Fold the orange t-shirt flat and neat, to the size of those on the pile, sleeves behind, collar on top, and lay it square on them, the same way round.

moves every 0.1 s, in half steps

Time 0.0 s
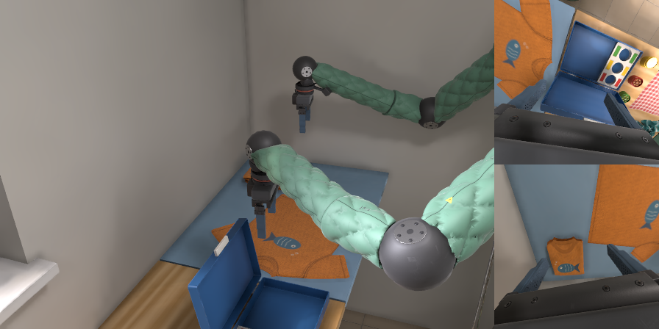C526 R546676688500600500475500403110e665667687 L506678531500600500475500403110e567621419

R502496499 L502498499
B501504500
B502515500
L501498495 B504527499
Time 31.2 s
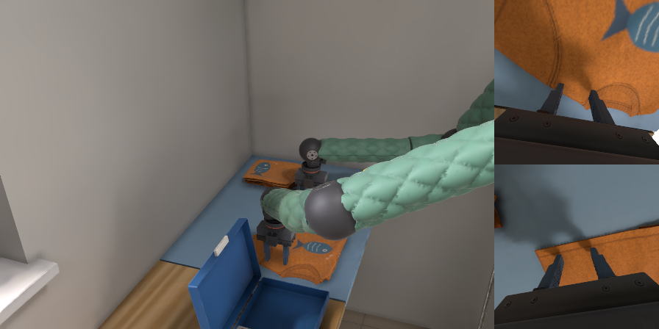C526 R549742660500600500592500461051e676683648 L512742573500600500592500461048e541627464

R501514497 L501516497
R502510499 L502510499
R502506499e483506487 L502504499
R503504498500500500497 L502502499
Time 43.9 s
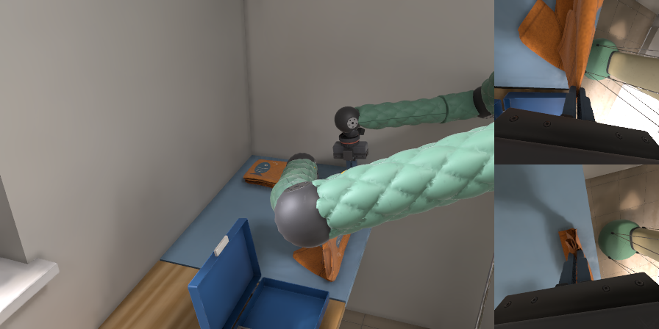C526 R584708644512599495591488462004e703651665 L547708558529595487587468463005e525616444

R519494524e508494502 L518498522 B505515500
R521496523 L521498523 B506515500
R517498520 L517496520 B505513500
R518498522 L515496521 B505513500
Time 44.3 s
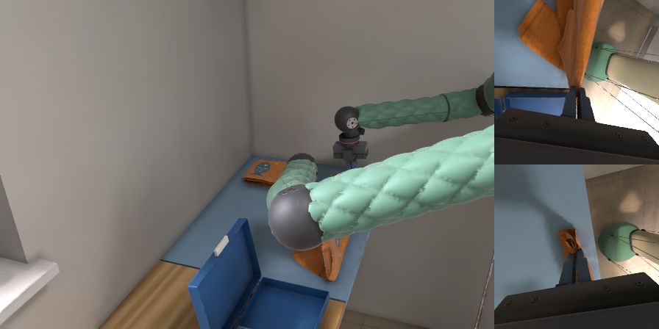C526 R584708644512599495591488462004e704648661 L547708558529595488587468463005e522617444

R517496520 L517498520 B505512500
R515496517 L516498516 B504511500
R514498515 L513498513 B504510500
R514496512 L512496512 B504509500
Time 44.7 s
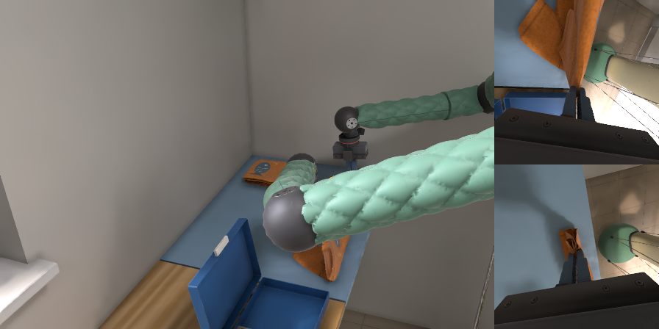C526 R584708644511599495591488462004e704644658 L547708558529595488587468463005e519618444

R511494510 L511496510 B503507500
R509496507 L510498508 B502506500
R509498507 L509498507 B502505500
R507498503 L505496501 B501503500
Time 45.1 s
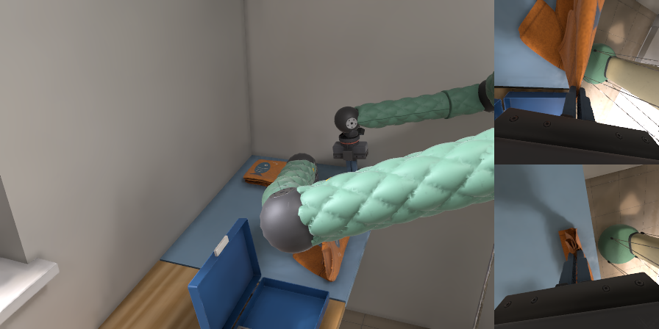C526 R584708644511599496591488462004e703642656 L547708558529595488587468463005e518619444

R503496501
hold
L503498498
hold
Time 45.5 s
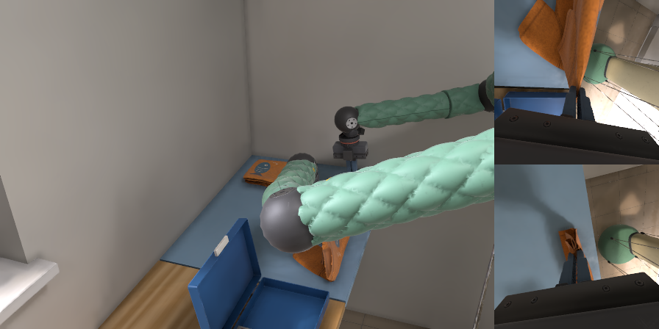C526 R584708644511599495591488462004e703642656 L548708558529595488587468463005e518619444

L501498497
hold
hold
hold
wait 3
